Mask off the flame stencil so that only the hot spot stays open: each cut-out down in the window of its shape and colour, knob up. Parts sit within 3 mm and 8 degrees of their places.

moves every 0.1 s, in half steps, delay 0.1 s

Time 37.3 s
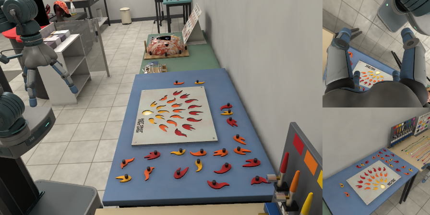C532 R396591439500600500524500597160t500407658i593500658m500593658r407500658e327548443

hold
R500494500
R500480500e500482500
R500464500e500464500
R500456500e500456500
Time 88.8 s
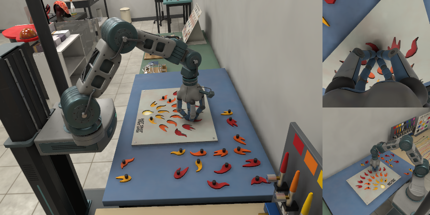C532 R520652469500600500400500493012t500485658i515500658m500516658r484500657e463551441

Rt500494500i506500500m500505500r496500501
Rt500499500m500502500r499500501
R500490500
R500474500
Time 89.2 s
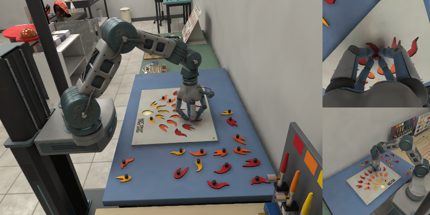C532 R520652469500600500400500493026t500477657i522500658m500522658r478500658e463551441

R510468499502504499500
R528472496500510500500
R556484493500520500500
R587494491500532500500e560538508
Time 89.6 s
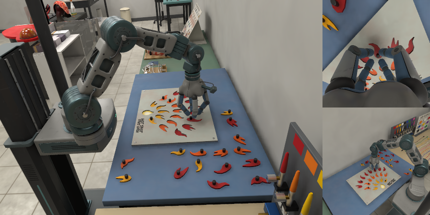C532 R524646468500600500400500498025t500478657i522500658m500522658r478500658e463550440

R605500490500540500500
R609502489500540500500
R607504489500538500500
R601510489499538498500
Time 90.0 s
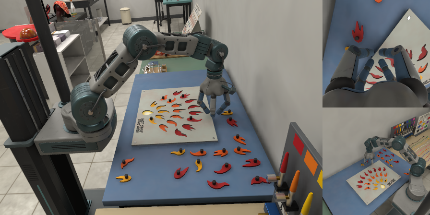C532 R546645466499600500403499526025t500478657i522500658m500522658r478500658e478559443

R581516492499530498500
R553518496499520498500
R529514498499510498500
hold
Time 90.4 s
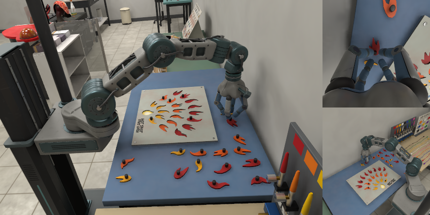C532 R561649464499600500410499545025t500478657i522500658m500522658r478500658e492568446

hold
hold
hold
R500514500t500505500i494500500m500495500r506500500
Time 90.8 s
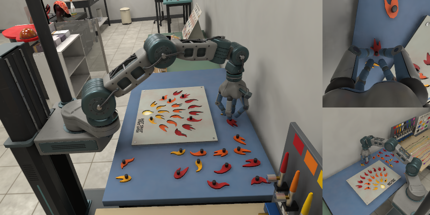C532 R561649464500600500411500545025t500478657i522500658m500522658r478500658e493569446

R500528500
R500526500t500505500m500495500r506500500
R500514500t500505500i494500500m500494500r506500500
Rt500505500i494500500m500494500r506500500
